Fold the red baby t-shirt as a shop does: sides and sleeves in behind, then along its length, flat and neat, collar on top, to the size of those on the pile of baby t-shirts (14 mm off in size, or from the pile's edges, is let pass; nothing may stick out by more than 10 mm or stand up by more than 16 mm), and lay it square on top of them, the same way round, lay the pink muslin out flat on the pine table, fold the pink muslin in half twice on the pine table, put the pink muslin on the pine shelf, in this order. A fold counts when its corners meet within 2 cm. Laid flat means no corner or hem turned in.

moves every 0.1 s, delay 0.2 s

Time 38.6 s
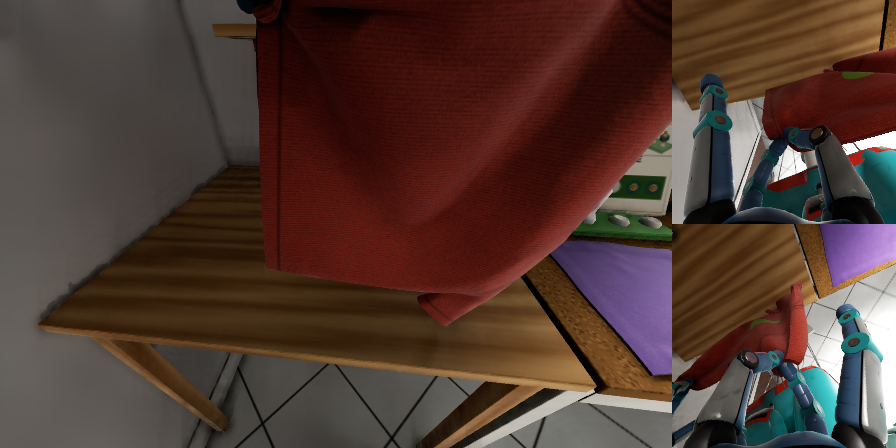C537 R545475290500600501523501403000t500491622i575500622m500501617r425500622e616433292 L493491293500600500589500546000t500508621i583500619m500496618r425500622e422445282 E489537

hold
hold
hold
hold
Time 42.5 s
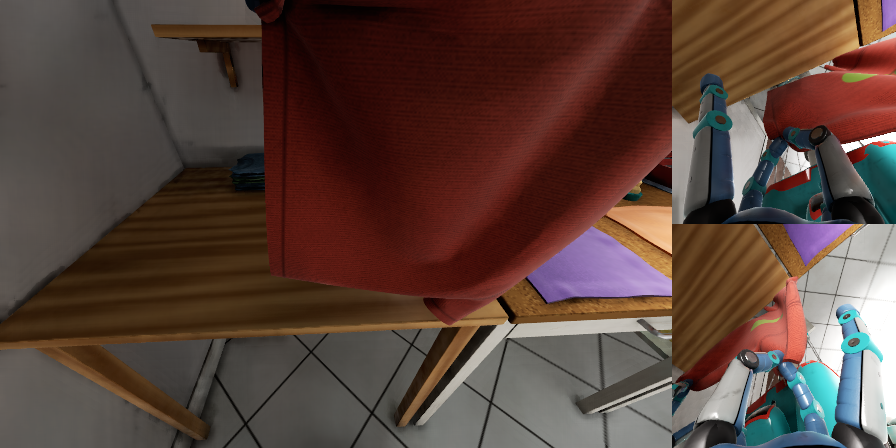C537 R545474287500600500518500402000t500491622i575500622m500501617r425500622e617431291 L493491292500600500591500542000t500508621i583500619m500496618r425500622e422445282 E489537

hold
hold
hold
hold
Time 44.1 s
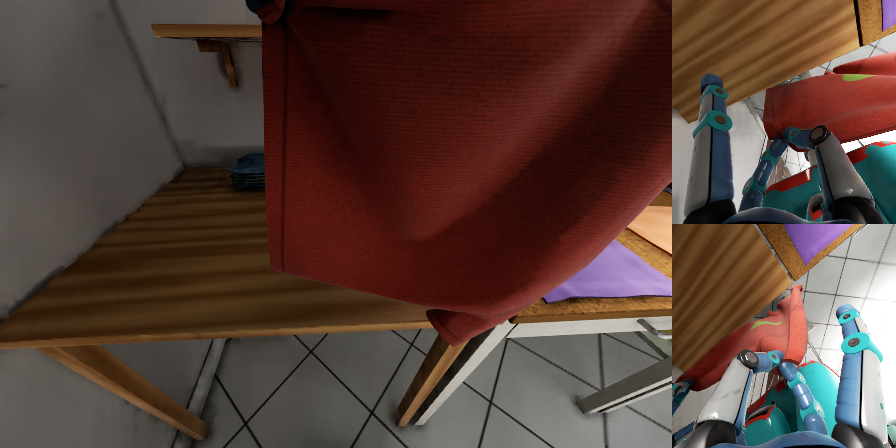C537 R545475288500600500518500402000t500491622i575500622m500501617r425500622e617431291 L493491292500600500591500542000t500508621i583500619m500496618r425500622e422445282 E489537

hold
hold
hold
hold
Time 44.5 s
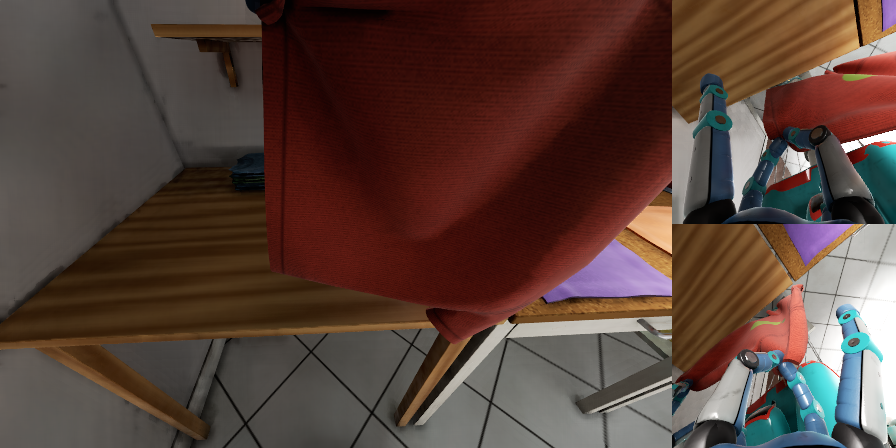C537 R545475288500600500518500402000t500491622i575500622m500501617r425500622e617431291 L493491292500600500591500542000t500508621i583500619m500496618r425500622e422445282 E489537

hold
hold
hold
hold
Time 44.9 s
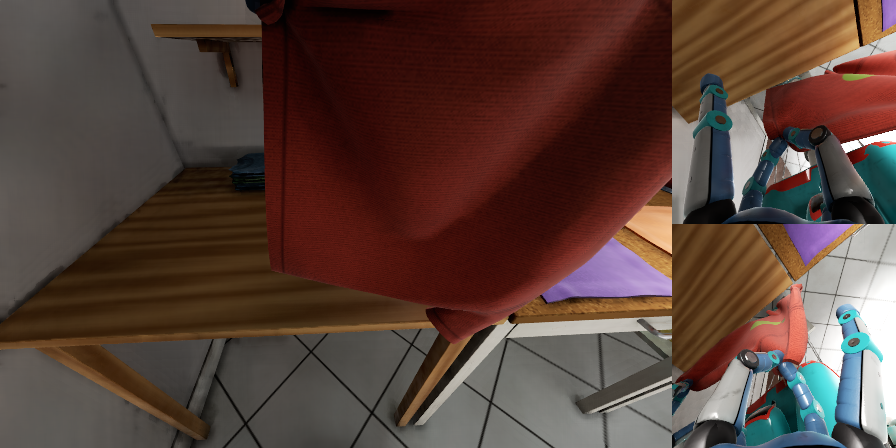C537 R545475288500600500518500402000t500491622i575500622m500501617r425500622e617431291 L493491292500600500591500542000t500508621i583500619m500496618r425500622e422445282 E489537

hold
hold
hold
R498505499500499500500 L497505498500499500500
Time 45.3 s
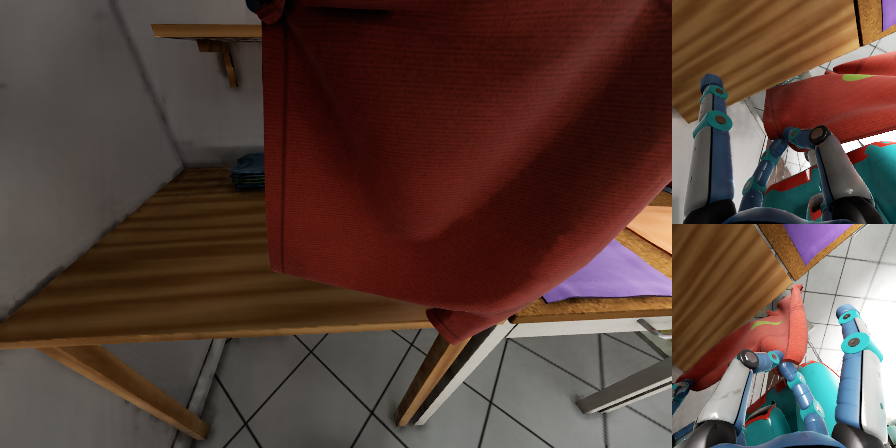C537 R545475288500600500518500402000t500491622i575500622m500501617r425500622e617431291 L493491292500600500591500542000t500508621i583500619m500496618r425500622e422445282 E489537

R496513499500498500500 L495514496500498500500
R493522500500497500500 L492522495500497500500
R491527501500496501500 L491527495500497500500
R491530501500496501500 L490530495500497500500
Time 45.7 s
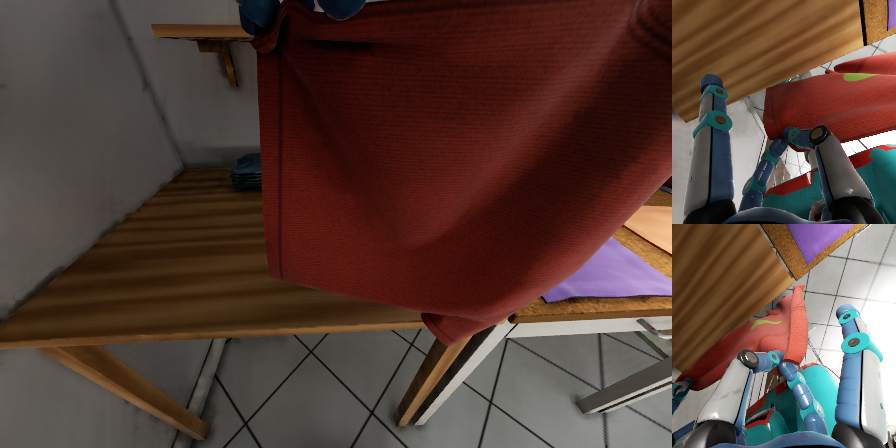C537 R544479288500600500520500402000t500491622i575500622m500501617r425500622e616432292 L492495291500600500590500544000t500508621i583500619m500496618r425500622e421447282 E489537

R492530501500496500500 L491531496500496500500
R492530501500497500500 L492531496500496500500
R493530502500497500500 L492531497500497500500
R494531502500497501500 L493531497500497500500
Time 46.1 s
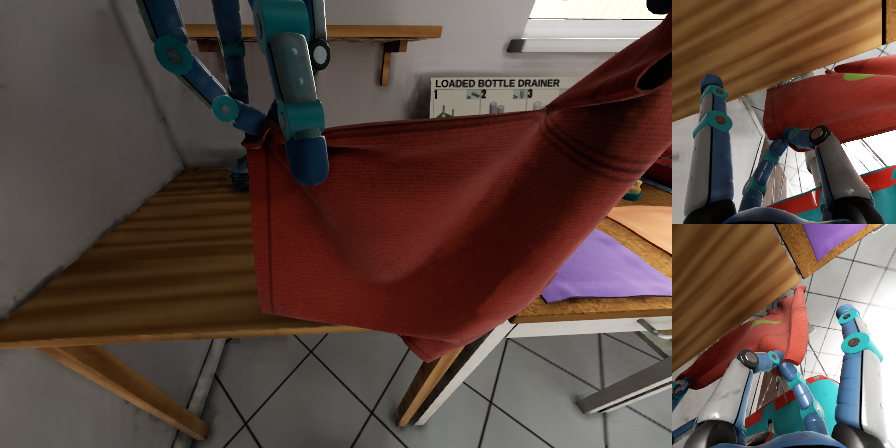C537 R540492289500600500526500403000t500491622i575500622m500501617r425500622e612438297 L488509290500600500587500549000t500508621i583500619m500496618r425500622e416454283 E489537

R494531502500497501500 L494531497500497500500
R494529502501497500500e492515510 L495529497500497500500
R495526502501497500500 L495527498500498500500
R496520502 L496520498500498500500
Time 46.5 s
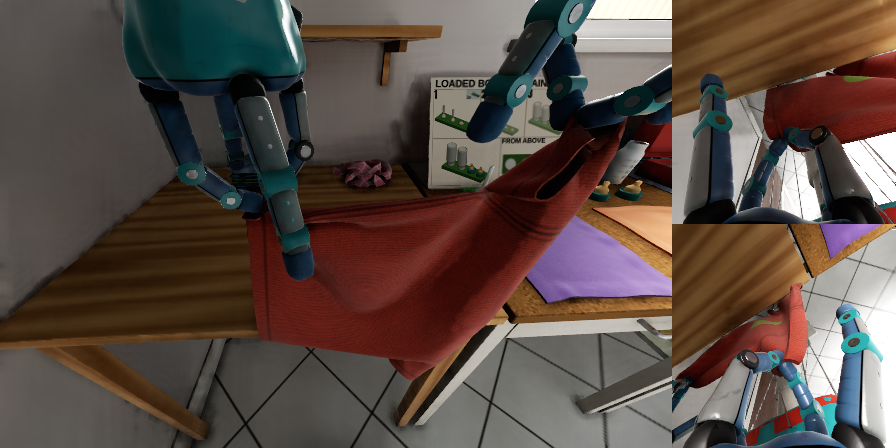C537 R537507290500600499530500405000t500491622i575500622m500501617r425500622e609446303 L485523288500600500585500553000t500508621i583500619m500496618r425500622e413462283 E489537

R498513501500499500500 L498513498
R499506500500499500500 L500506499501499500500
hold
hold
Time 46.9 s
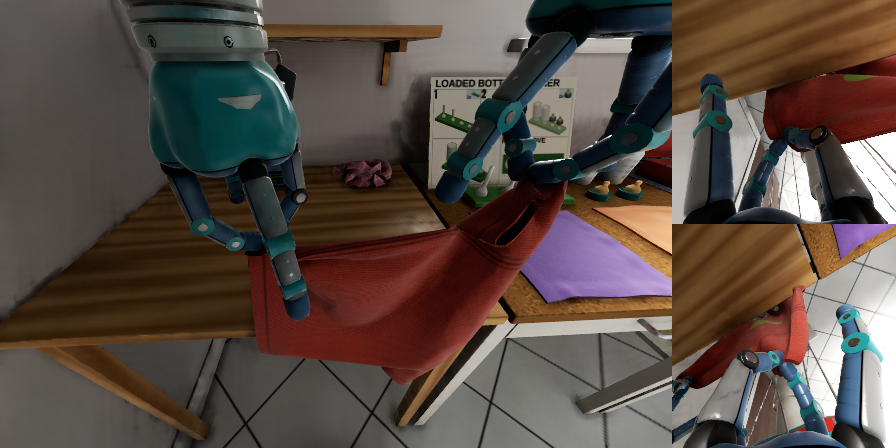C537 R536515291500600500533500406000t500491622i575500622m500501617r425500622e606452305 L484531288500600500584500555000t500508621i583500619m500496618r425500622e412468282 E489537

hold
hold
hold
R500497500
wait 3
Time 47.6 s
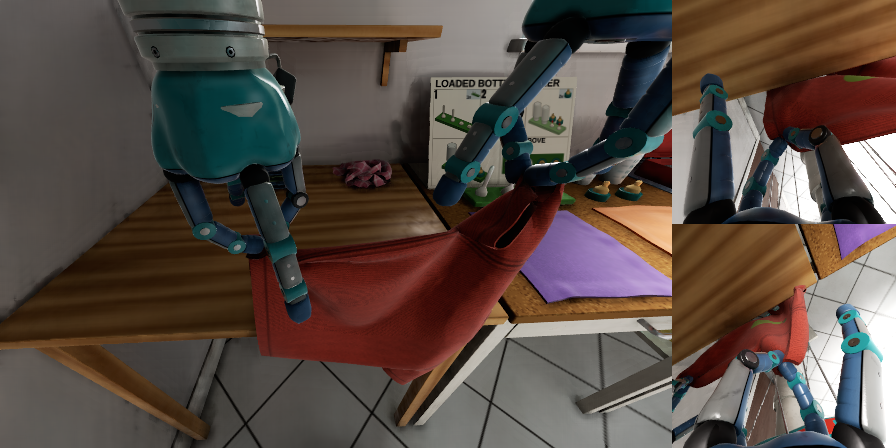C537 R536515291500600500533500406000t500491622i575500622m500501617r425500622e606452306 L484531288500600500583500555000t500508621i583500619m500496618r425500622e412469282 E489537

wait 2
B503500500
B514500500
B530500500
B542500501
B550500501
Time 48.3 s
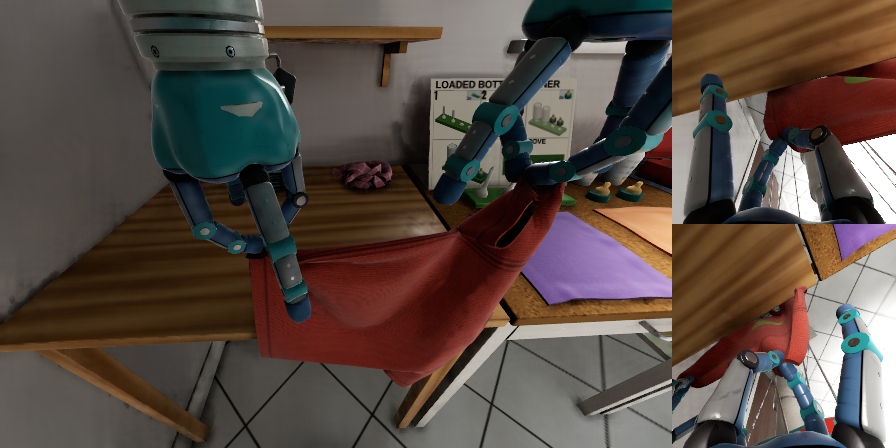C536 R536515291500600501533501406000t500491622i575500622m500501617r425500622e606452307 L484531288500600501583500555000t500508621i583500619m500496618r425500622e412469283 E489537

B550500501
B545500501
B535500502
L500498498 B520500502
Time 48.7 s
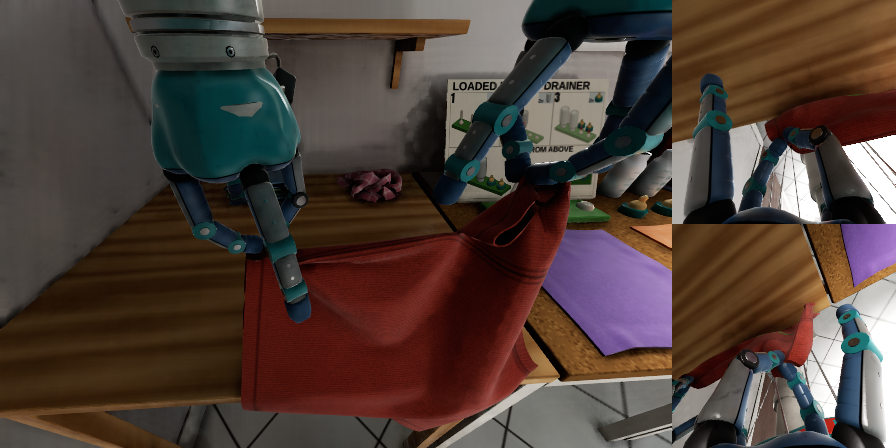C537 R536515291500600500533500406000t500491622i575500622m500501617r425500622e606452305 L484531288500600500583500555000t500508621i583500619m500496618r425500622e412468282 E489537

hold
hold
hold
hold
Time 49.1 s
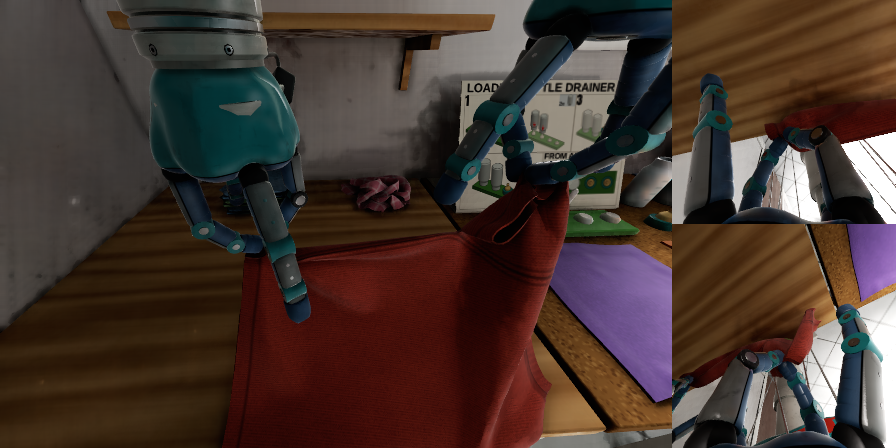C537 R536515291500600500533500406000t500491622i575500622m500501617r425500622e606452305 L484531288500600500583500555000t500508621i583500619m500496618r425500622e412468281 E489537

hold
hold
L500498498 B500500500
hold
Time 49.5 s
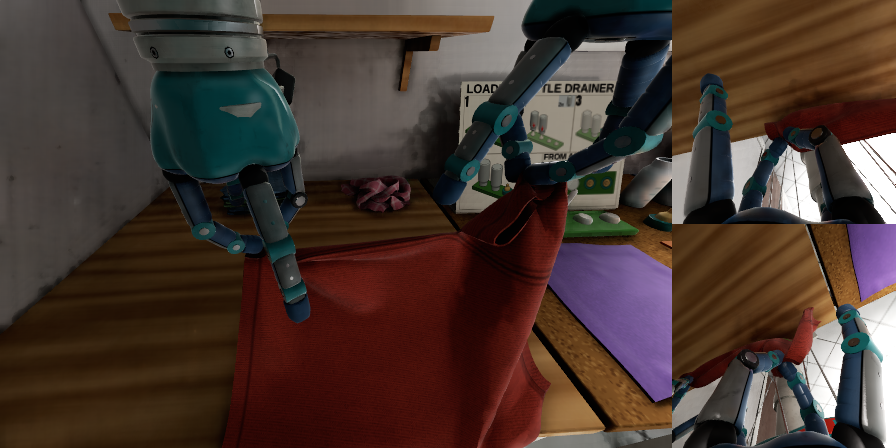C537 R536515291500600500533500406000t500491622i575500622m500501617r425500622e606452305 L484532288500600500583500555000t500508621i583500619m500496618r425500622e412468282 E489537

hold
R500499499
hold
hold
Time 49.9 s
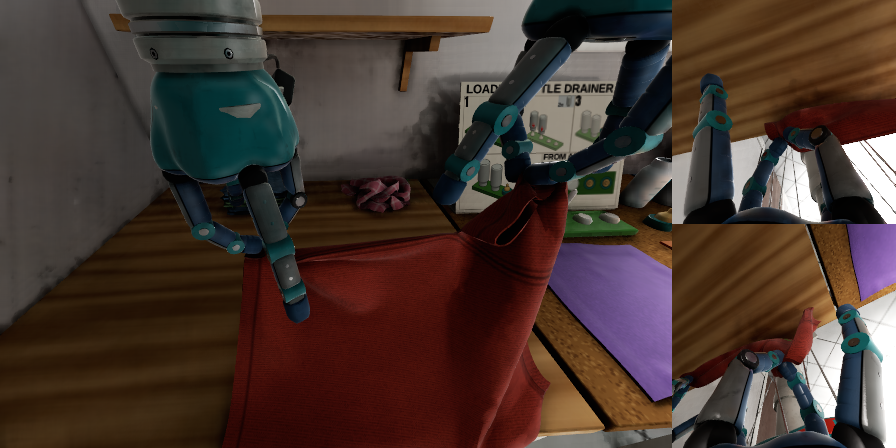C537 R536515291500600500533500406000t500491622i575500622m500501617r425500622e606452305 L483532288500600500583500555000t500508621i583500619m500496618r425500622e412469282 E489537

R500502504 L500502503
R500506509 L500505507
R500510515 L500509511
R500512519 L500511514
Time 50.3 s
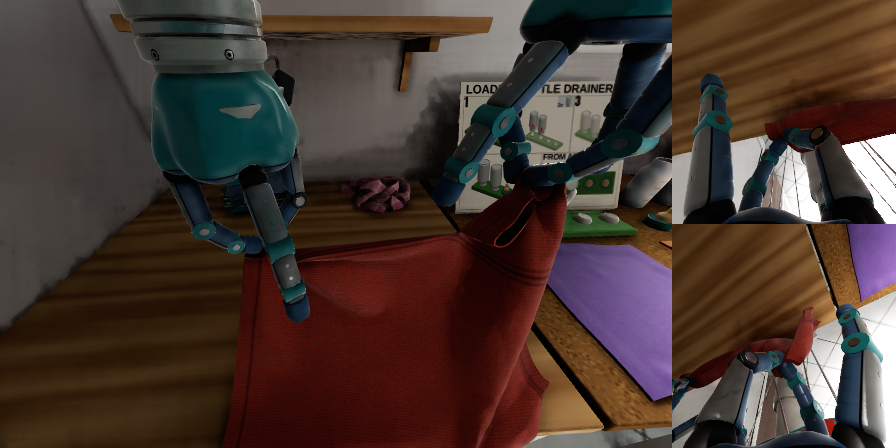C537 R536516292500600500533500406000t500491622i575500622m500501617r425500622e606452306 L483532289500600500583500555000t500508621i583500619m500496618r425500622e412469282 E489537

R500513520 L500512515500501500500
R500513520 L500513515
R499514519 L500513514
R499514520 L500512514
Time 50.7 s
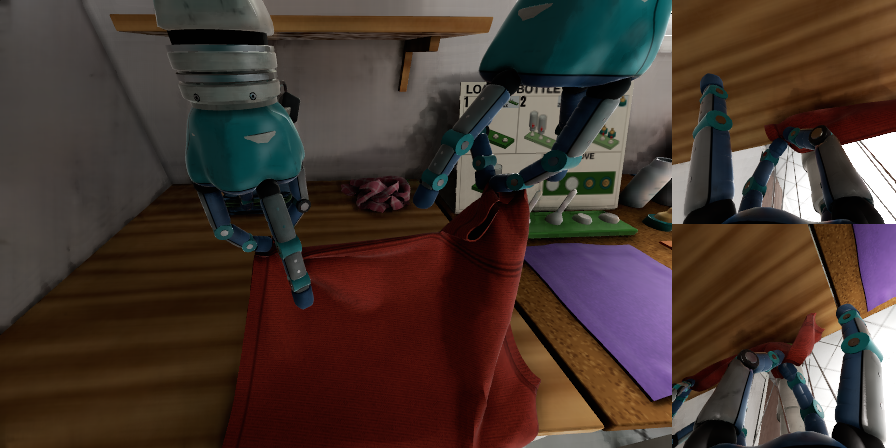C537 R535521300500600500533500406000t500491622i575500622m500501617r425500622e607456306 L483537294500600500584500555000t500508621i583500619m500496618r425500622e413472282 E489537

R499515519 L499512514
R499515519 L499513513
R499515518 L500514513
R499515518 L500514513
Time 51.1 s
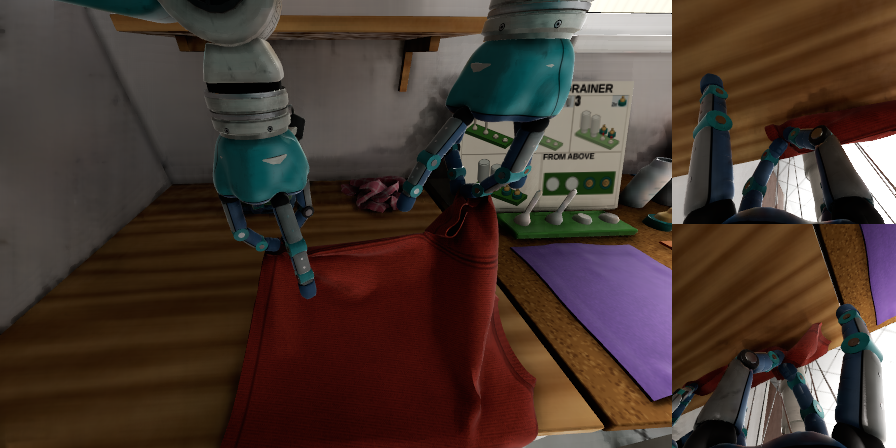C537 R535528308500600500533500406000t500491622i575500622m500501617r425500622e606461307 L483543301500600500584500554000t500508621i583500619m500496618r425500622e414475282 E489537

R500517518 L499514513
R499517517 L499514512
R499516517 L500514512
R499516517 L500513513
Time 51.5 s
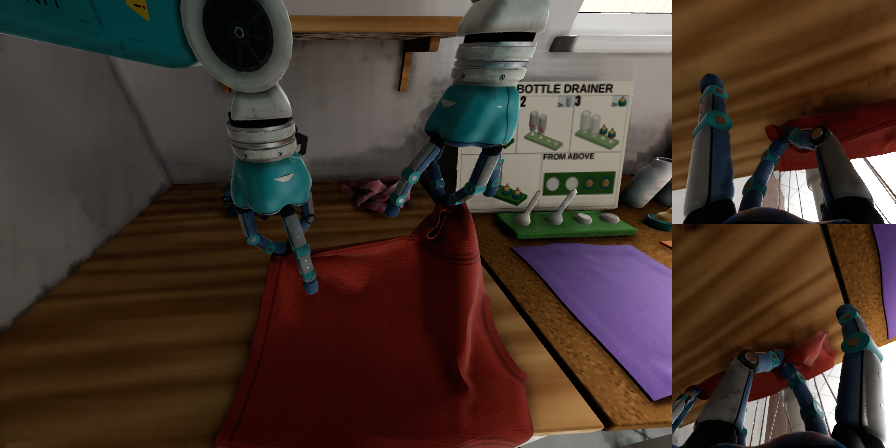C537 R535536317500600500533499406000t500491622i575500622m500501617r425500622e604466308 L483550307500600500584500554000t500508621i583500619m500496618r425500622e417479282 E489537

R500516518501500501500e495507502 L500513513
R500517518 L499513513
R499516518 L499513513
R499516517 L500512513
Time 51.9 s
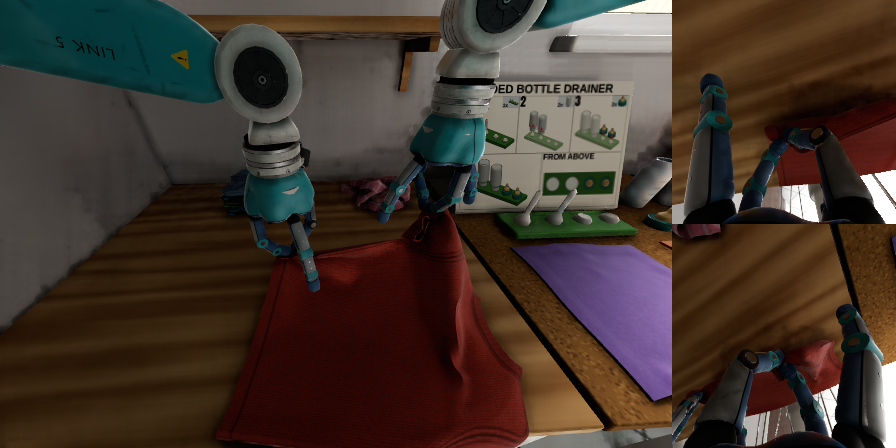C537 R534544324500600500533500406000t500491622i575500622m500501617r425500622e602470309 L483557312500600500584500554000t500508621i583500619m500496618r425500622e420483282 E489537

R499514517 L499511513
R499513515 L500510511
R500510512 L500507509
R500507508 L500504506
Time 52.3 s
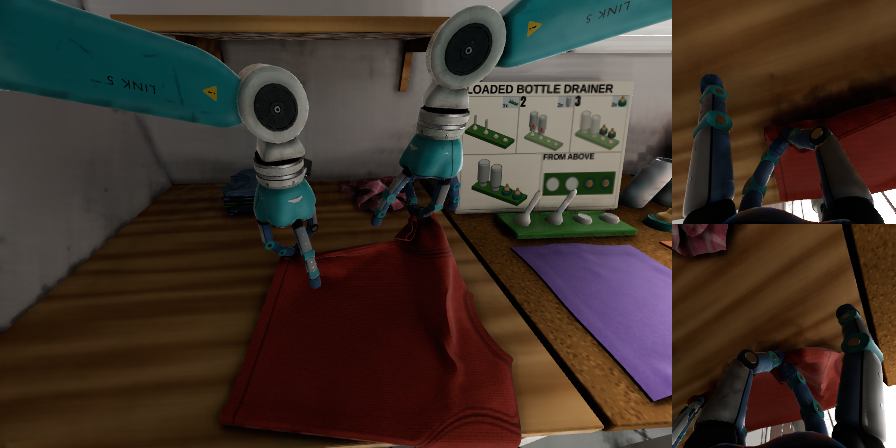C537 R534551332500600500533500406000t500491622i575500622m500501617r425500622e599474310 L482563318500600500584500554000t500508621i583500619m500496618r425500622e424487282 E489537

L499502503
hold
hold
hold
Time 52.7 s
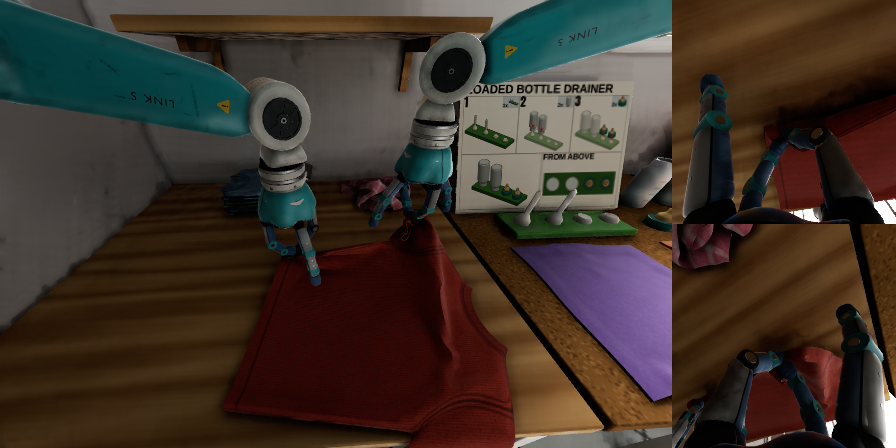C537 R534555336500600500533500406000t500491622i575500622m500501617r425500622e597477310 L482566321500600500584500554000t500508621i583500619m500496618r425500622e426488282 E489537

R500499500
hold
hold
hold
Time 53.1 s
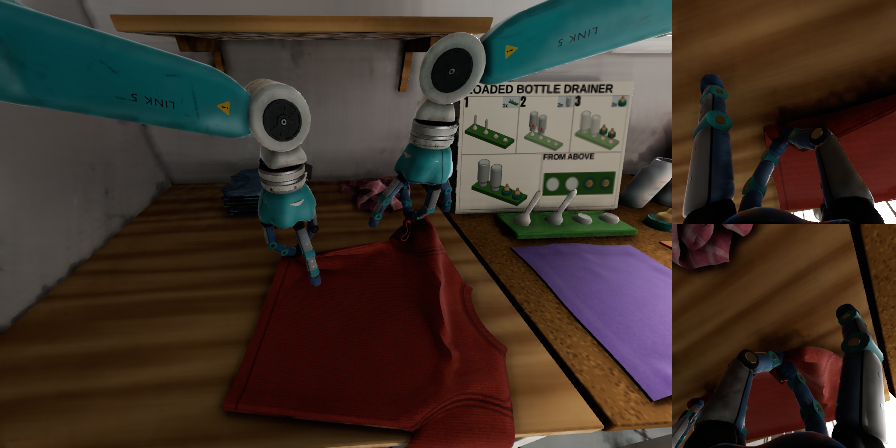C537 R534555336500600500533500406000t500491622i575500622m500501617r425500622e597477310 L482566321500600500584500554000t500508621i583500619m500496618r425500622e426488282 E489537

hold
hold
hold
R499500503502500500500 L500499502
R498502507504500500500 L499500505
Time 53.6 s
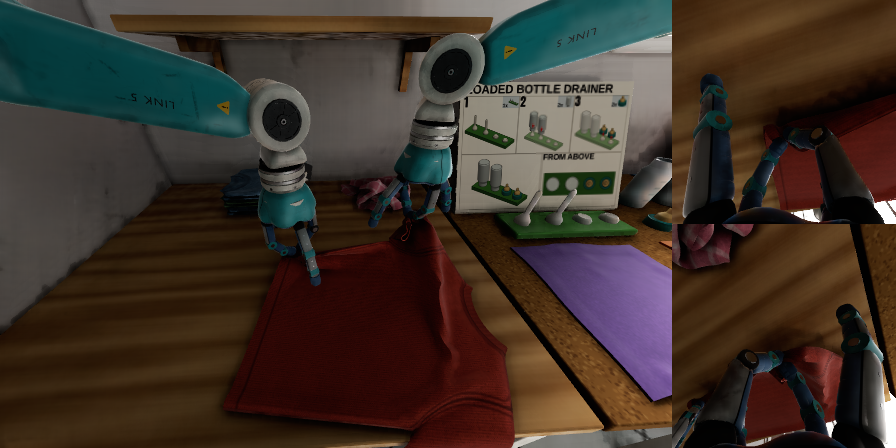C537 R533555336500600500533500406000t500491622i575500622m500501617r425500622e597477310 L482566321500600500584500554000t500508621i583500619m500496618r425500622e426488282 E489537

R496504512506500500500 L498501508
R495506515507500500500 L497501509
R494505516507500501500 L496500510
R494505515508500501500 L495500510
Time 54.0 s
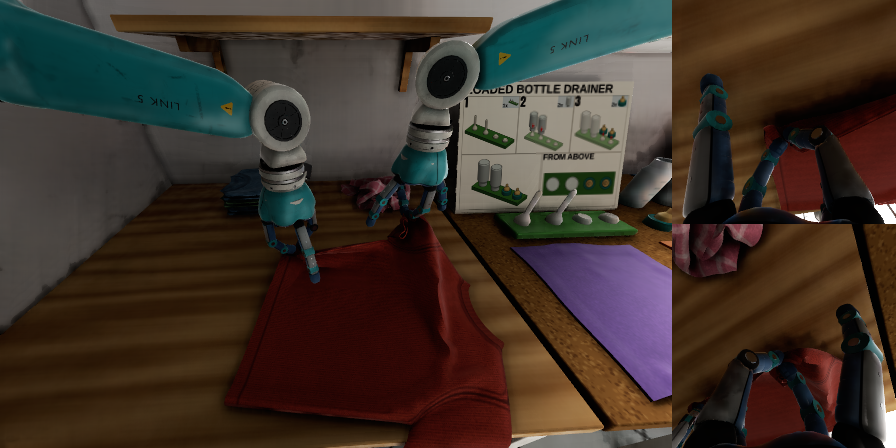C537 R532556340500600505533505406000t500491622i575500622m500501617r425500622e595478310 L481567324500600500584500554000t500508621i583500619m500496618r425500622e427489282 E489537

R493505515508500500500 L494500510
R492504514508500500500 L494500509500499500500
R490503514509499500500 L492500510
R490503514509498500500 L491499509501498500500
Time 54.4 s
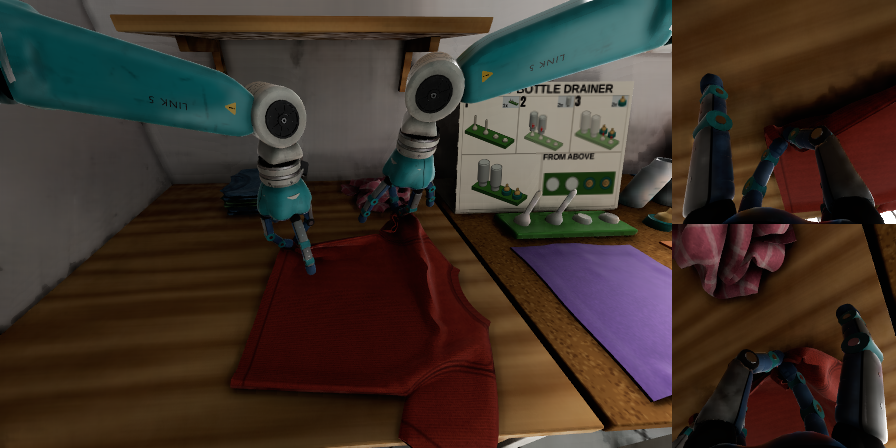C537 R530559347499599516533515407000t500491622i575500622m500501617r425500622e592480311 L479567328500600500584500554000t500508621i583500619m500496618r425500622e429489282 E489537

R489503513509498500500 L490498509
R490502512508499500500 L489499508500498500500
R492501508506499500500 L492499506
R495500506504499500500 L495499504
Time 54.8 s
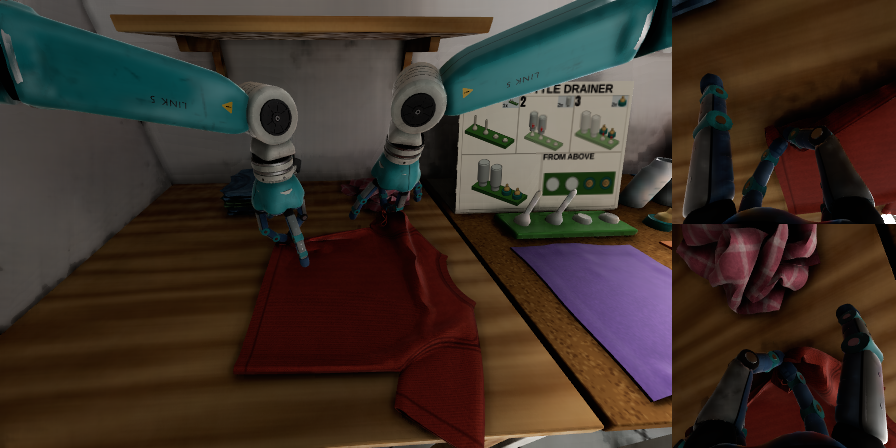C537 R525561353499596528535527410000t500491622i575500622m500501617r425500622e588482312 L475567332500600500583500556000t500508621i583500619m500496618r425500622e429490282 E489537

R496500502 L497498502
hold
hold
R501498500
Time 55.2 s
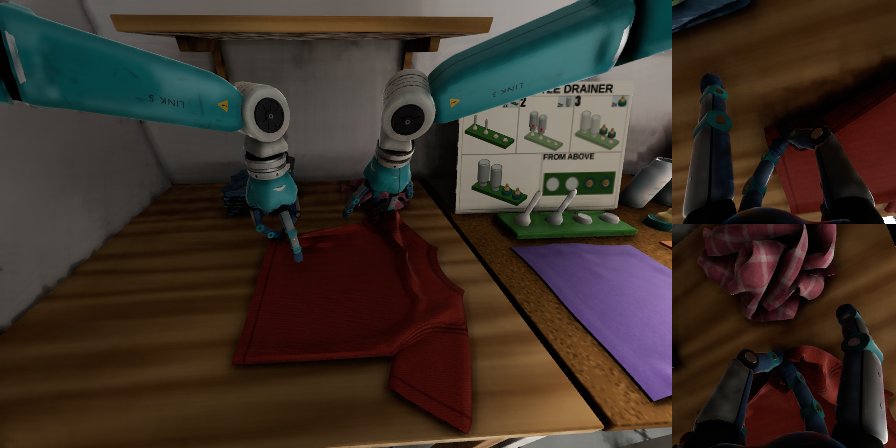C537 R522562356498594534536532412000t500491622i575500622m500501617r425500622e585483312 L473568335500600500582500557000t500508621i583500619m500496618r425500622e429490282 E489537

hold
hold
hold
hold
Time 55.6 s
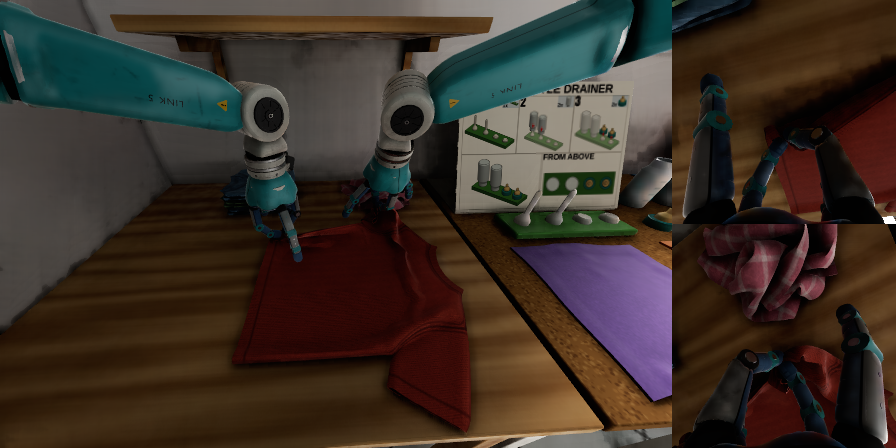C537 R522562357498594534536532412000t500491622i575500622m500501617r425500622e585483312 L472568335500600500582500557000t500508621i583500619m500496618r425500622e429490282 E489537

hold
R501496495499500500500 L501498498
R503493490497501500500 L501498497
R504490485494501500500 L501497496
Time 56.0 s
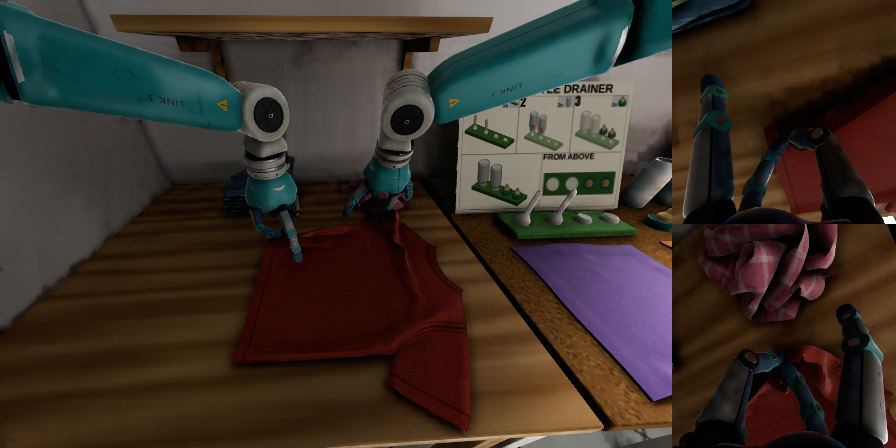C537 R522562357498594534536532412000t500491622i575500622m500501617r425500622e585483312 L472568335500600500582500557000t500508621i583500619m500496618r425500622e429490282 E489537

R505489482492501500500 L501497496500501500500
R504490481492501500500e507491500 L501498495
R505492480492501500500e506492500 L501498495500501500500
R504494479492501500500 L501498496500501500500
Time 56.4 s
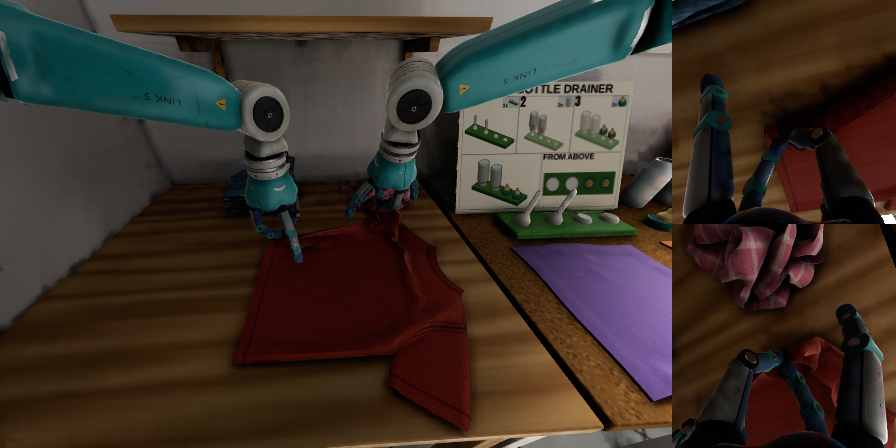C537 R524559351499596527535526410000t500491622i575500622m500501617r425500622e588481312 L473567334500600500582500557000t500508621i583500619m500496618r425500622e428489282 E489537

R504494479492501500500 L501498496500501500500
R504496478491501500500 L501499495500501500500
R503497479492501500500 L500499495500501500500
R502499479494500499500 L501499496
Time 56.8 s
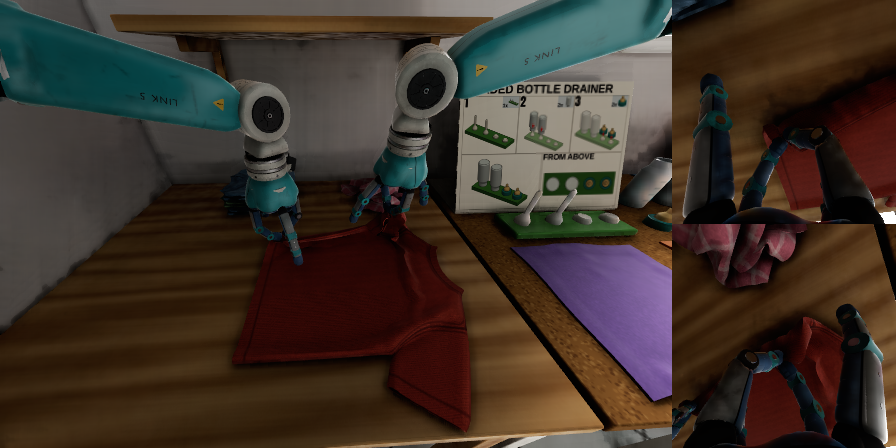C537 R526557342499599516533515407000t500491622i575500622m500501617r425500622e591478312 L473567332500600500583500556000t500508621i583500619m500496618r425500622e427489282 E489537

R501501478495500499500 L501500496
R501504478495500500500 L501500495
R502506479496500500500 L500501495
R501508480497500500500 L501501495
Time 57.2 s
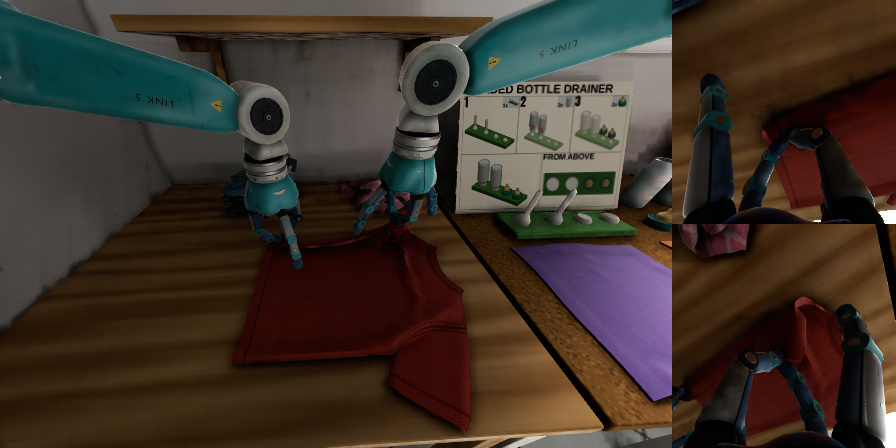C537 R527557333500600506533506406000t500491622i575500622m500501617r425500622e592478311 L474567330500600500584500555000t500508621i583500619m500496618r425500622e426489282 E489537

R501509481497500500500 L500502496
R500511482 L500502496
R500512483 L500502495
R500512484 L500502495
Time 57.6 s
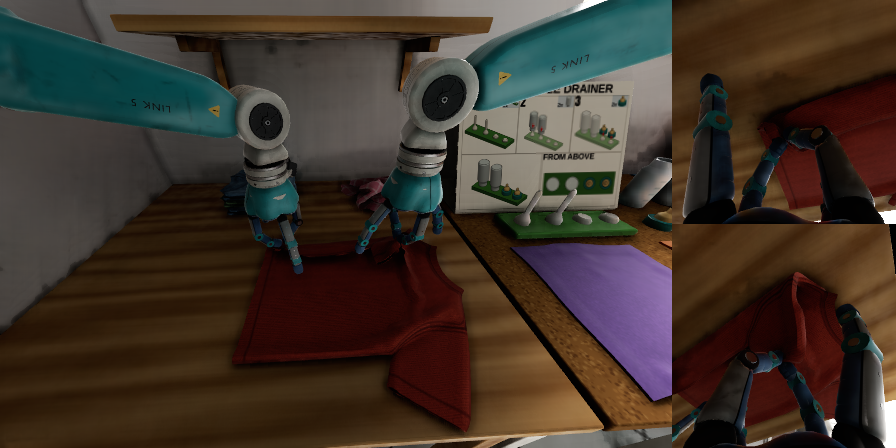C537 R527561325500600501533501406000t500491622i575500622m500501617r425500622e594481310 L474568329500600500584500555000t500508621i583500619m500496618r425500622e425490281 E489537

R500512486 L500503496
R500511490 L500503497
R500507494 L501501498
R501503497
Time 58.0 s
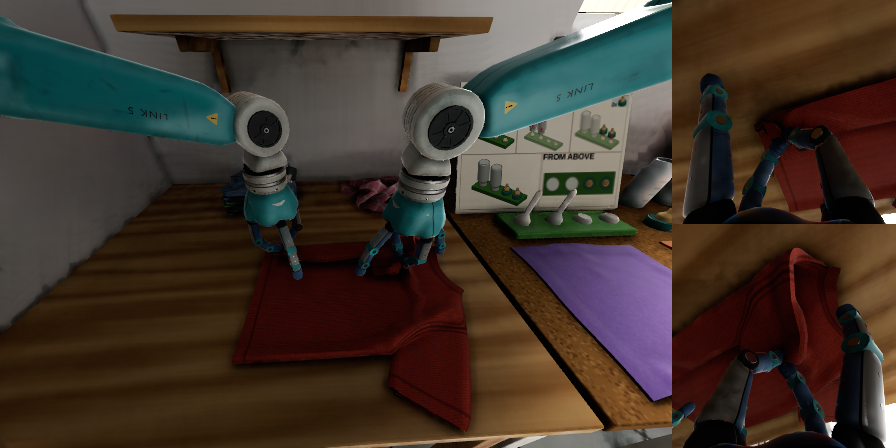C537 R528567318500600500533500406000t500491622i575500622m500501617r425500622e594485310 L474570327500600500584500555000t500508621i583500619m500496618r425500622e424491281 E489537

hold
R500498499 L500498499
hold
hold
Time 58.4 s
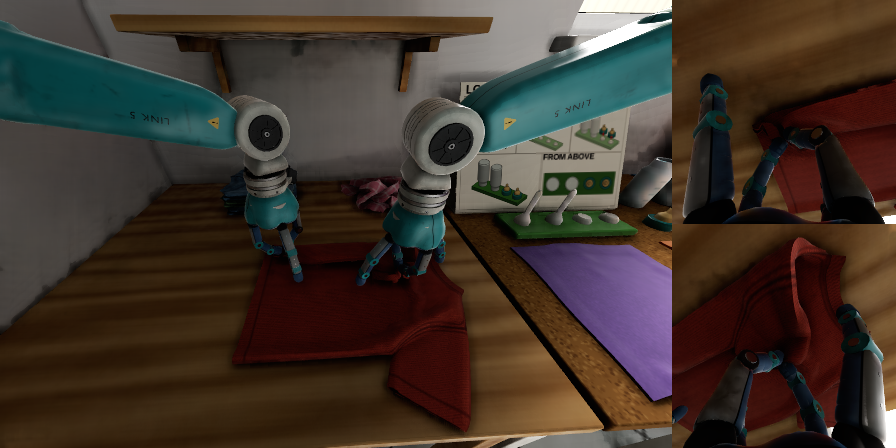C537 R528569317500600500533500406000t500491622i575500622m500501617r425500622e594487309 L474571327500600500584500555000t500508621i583500619m500496618r425500622e424491281 E489537

R500499499 L500499499
R500501499 L500500499
R501502498 L500501499
R501503498 L500502498
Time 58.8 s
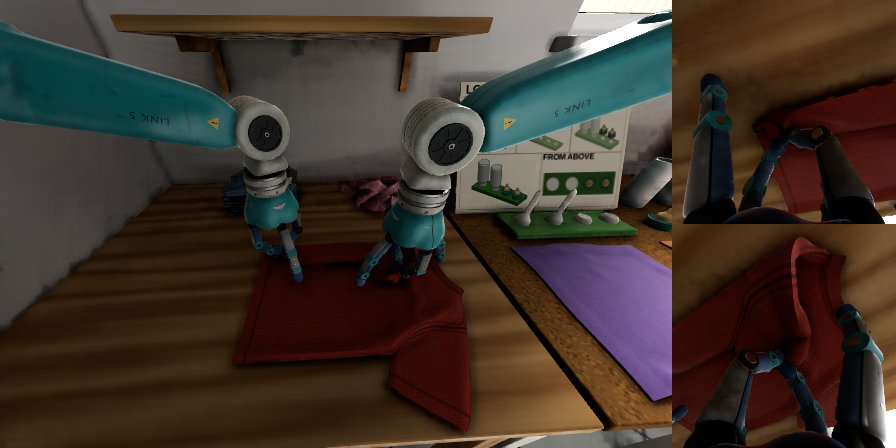C537 R527569317500600500533500406000t500491622i575500622m500501617r425500622e594487309 L474571327500600500584500555000t500508621i583500619m500496618r425500622e424491281 E489537

R500503498 L500502498
R500502498 L501501498
R500501498 L500500499
R500501499 L500500499
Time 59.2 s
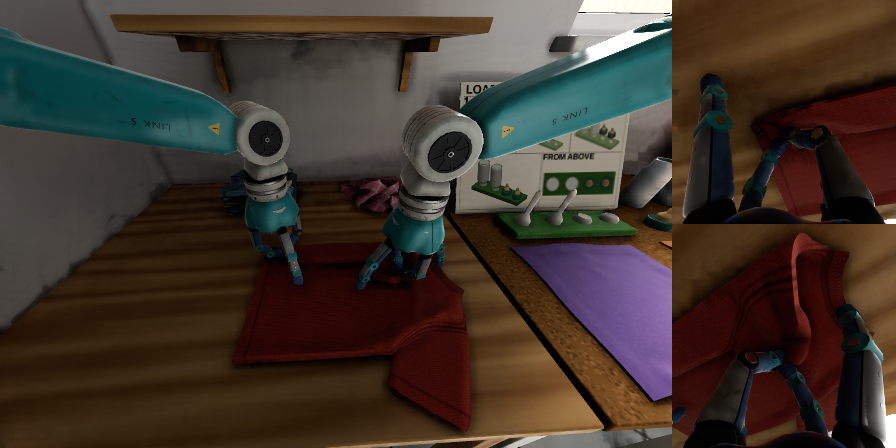C537 R528571316500600500533500406000t500491622i575500622m500501617r425500622e594488309 L474572326500600500584500555000t500508621i583500619m500496618r425500622e424492281 E489537

R500500499
hold
hold
hold
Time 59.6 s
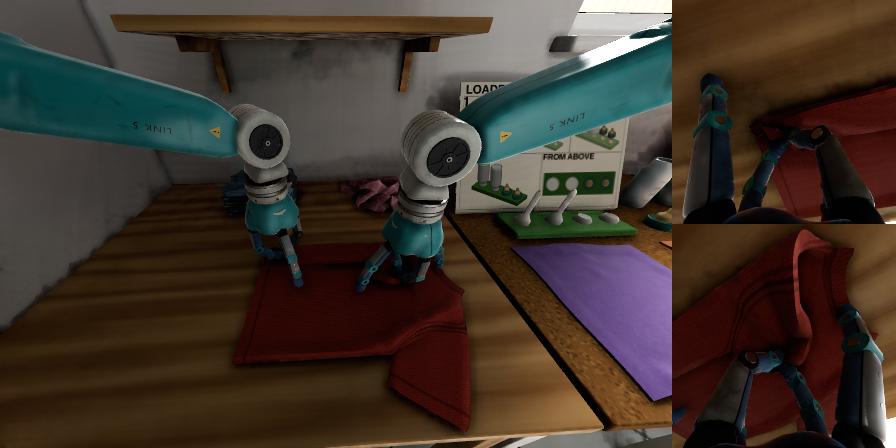C537 R528572316500600500533500406000t500491622i575500622m500501617r425500622e593489309 L474573326500600500584500555000t500508621i583500619m500496618r425500622e425492280 E489537

R500498499
Rt500520486m500481485 Lt500480486m500523482
R501498498t500516490m500486490 L499498499t500483488m500519486
R501498497t500514491i501500500m500487492r499500500 L498498498t500484489i503500498m500518487r499500499
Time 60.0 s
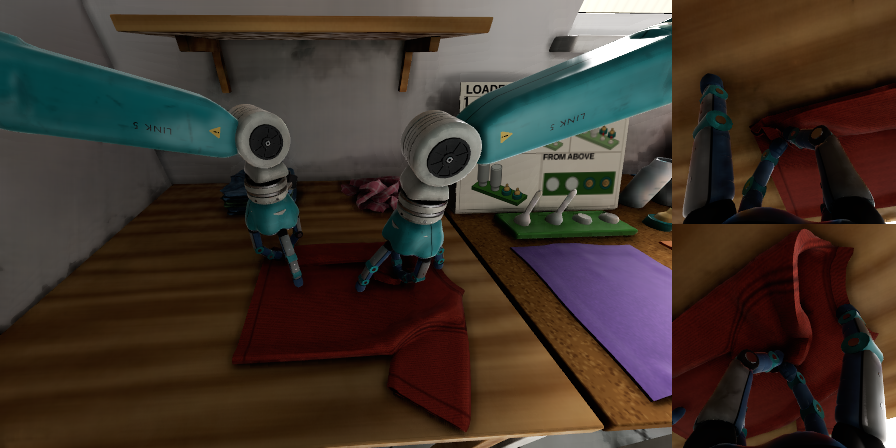C537 R528572316500600500533500406000t500491622i575500622m500501617r425500622e593489309 L474573326500600500584500555000t500508621i583500619m500496618r425500622e425492280 E489537

R501498496t500508494i508500496m500495497r492500496 L498498498t500490494i504500497m500510494r492500496
R501499496t500497499i514500492m500509503r486500492 L498498498t500503500i509500493m500495502r483500490
R501499497t500493501i516500490m500515506r484500490 L498498498t500508501m500488504
R501498497t500492501m500518506 L497499498t500510501m500485504r487500490
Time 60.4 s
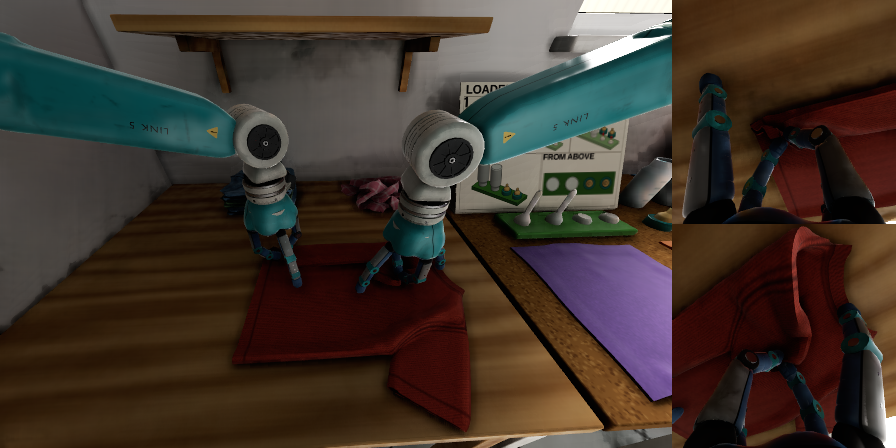C537 R528572315500600500533500406000t500491622i577500621m500501618r423500621e594489309 L473573326500600500584500555000t500508622i584500618m500496619r423500621e424492280 E489537

R501498497t500491502i509500493m500515504r491500493 L497499498t500510501m500486503r492500494
R501498496m500509501 L498498497
R501498496t500494500m500506500 L498498497t500505500i505500496m500494500
R501498497t500495500m500505500 L498498498t500506500m500494500
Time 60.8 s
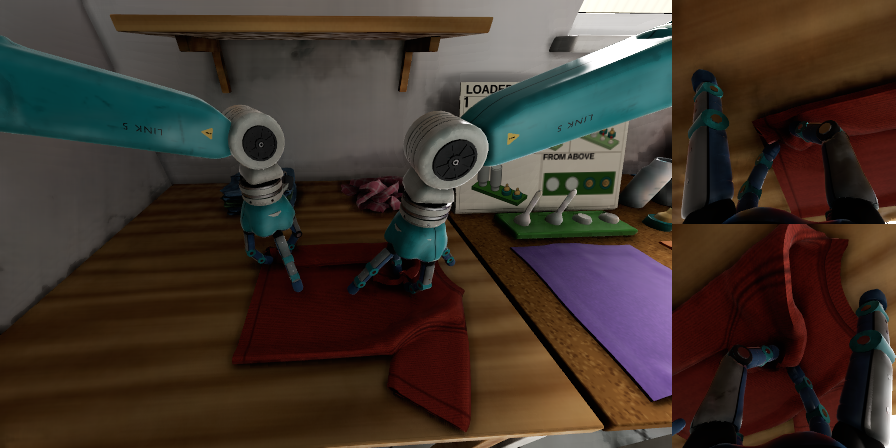C537 R528572314500600500533500406022t500482623i593500611m500517623r407500611e594489308 L472573325500600500584500555022t500518623i588500616m500483623r406500610e422492280 E489537

R501498497t500495500m500505500 L498498498m500495500
Rt500496500m500504500 L498498498
hold
Li503500497
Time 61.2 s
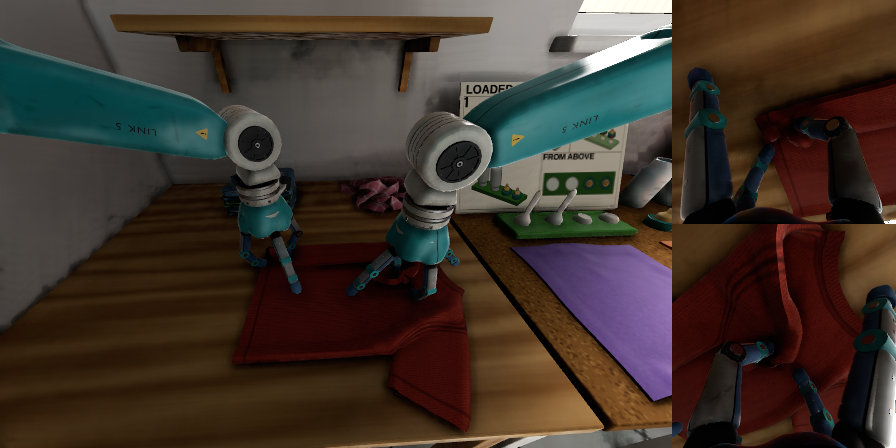C537 R529572313500600500533500406035t500476623i596500609m500524623r404500609e595489308 L471573324500600500584500555036t500525623i590500614m500475623r404500608e421492280 E489537

hold
Li504500497
hold
hold
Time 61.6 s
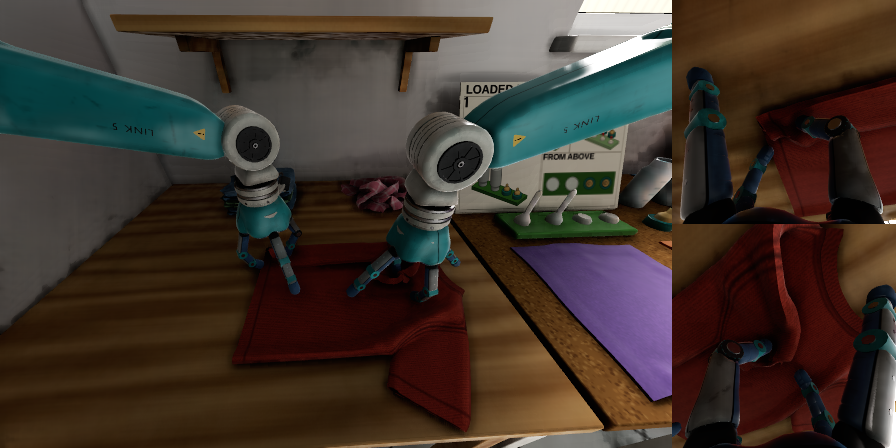C537 R529572313500600500533500406040t500473623i596500609m500526623r404500609e595489308 L471573324500600500584500555039t500526623i590500614m500474623r404500608e421492280 E489537

R501492498t500499500m500501500e500493502 L500492499t500501500i503500497m500499500
R501484498t500498500m500502500 L500485499t500503500i503500497m500498500
R501476498 L499478498i503500497m500498500
R501472499 L497474496
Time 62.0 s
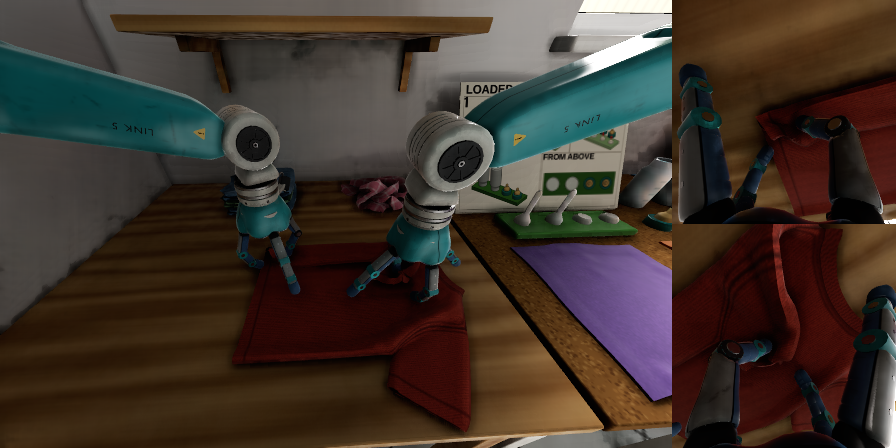C537 R529571313500600500533500406040t500473623i596500609m500526623r404500609e595488308 L471572324500600500584500555039t500526623i593500611m500474623r404500608e420491280 E489537

R504472501 L495473495
R507473502 L492473494
R511474504 L489474491
R514475506 L487474490
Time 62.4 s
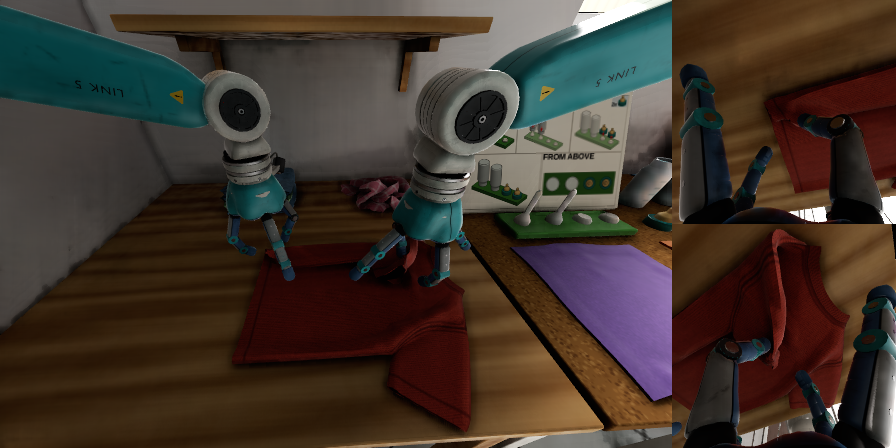C537 R530561313500600500533500406043t500472623i596500609m500528623r404500609e597481309 L470563323500600500584500555043t500529623i593500611m500472623r404500608e416486281 E489537

R517477507 L485476489
R517480508 L485478489
R515484507 L487482491
R511489505 L490488493
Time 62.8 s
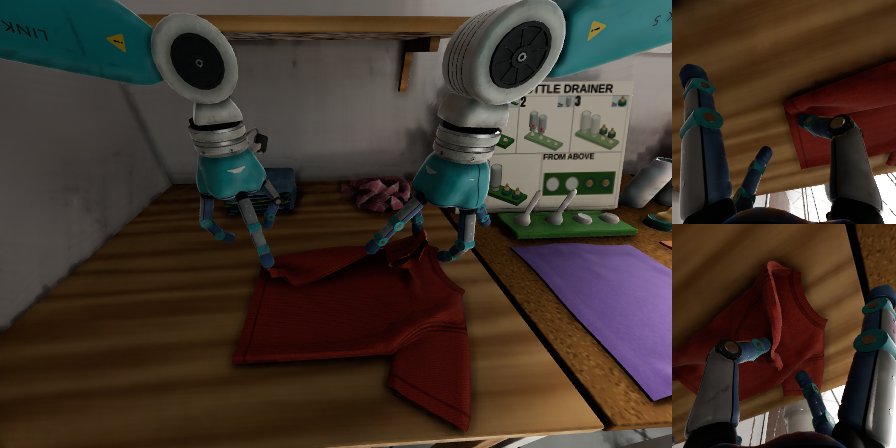C537 R535551316500600500533500406044t500471623i596500609m500528623r404500609e604474308 L464553319500600500584500555044t500529623i593500611m500472623r404500608e407479279 E489537

R506494502 L495493495
R502497501
hold
L500499500
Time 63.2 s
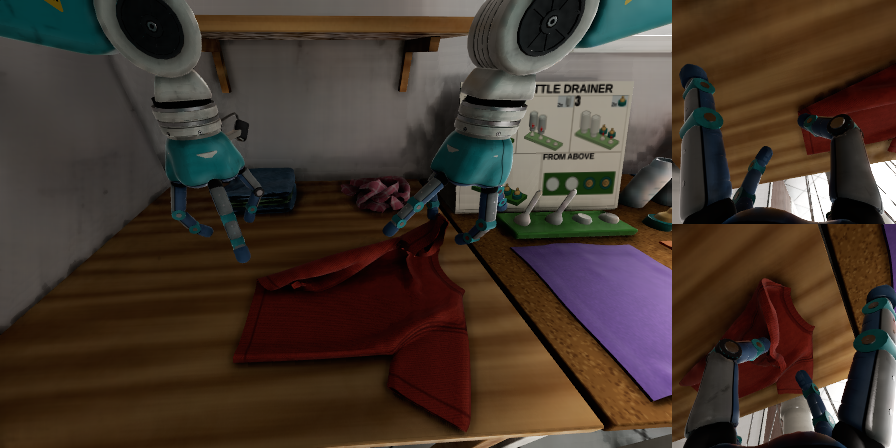C537 R540546318500600500533500406044t500471623i596500609m500528623r404500609e608471306 L460548316500600500584500555044t500529623i593500611m500472623r404500608e402476277 E489537

R500498499
hold
hold
hold
